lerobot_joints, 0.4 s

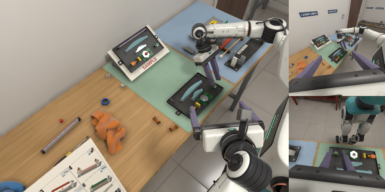R joints 86 49 -93 76 -69 109 -137, 401 -312 74, -54 12 -83, 22 98 0, 36. L joints 76 53 -17 143 -76 81 43, 307 74 390, 44 -75 -50, -82 -56 13, 128. Torso joints 341. Base. Camera 267 499 963, 34 -49 -80, -84 -54 -2
{"right_j1.pos": 85.5, "right_j2.pos": 49.0, "right_j3.pos": -92.9, "right_j4.pos": 76.3, "right_j5.pos": -69.3, "right_j6.pos": 109.0, "right_j7.pos": -137.3, "right_grip.pos": 28, "left_j1.pos": 76.2, "left_j2.pos": 52.6, "left_j3.pos": -16.7, "left_j4.pos": 143.4, "left_j5.pos": -75.6, "left_j6.pos": 81.3, "left_j7.pos": 42.5, "left_grip.pos": 100, "t1.pos": 340.6, "forward.pos": 0.0, "left.pos": 0.0, "turn_left.pos": 0.0}

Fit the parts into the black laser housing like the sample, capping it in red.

{"right_j1.pos": 89.9, "right_j2.pos": 45.5, "right_j3.pos": -94.4, "right_j4.pos": 64.5, "right_j5.pos": -62.1, "right_j6.pos": 109.0, "right_j7.pos": -128.9, "right_grip.pos": 19, "left_j1.pos": 76.8, "left_j2.pos": 52.4, "left_j3.pos": -16.8, "left_j4.pos": 143.1, "left_j5.pos": -75.4, "left_j6.pos": 81.6, "left_j7.pos": 42.6, "left_grip.pos": 100, "t1.pos": 338.4, "forward.pos": 0.1, "left.pos": 0.0, "turn_left.pos": 0.0}
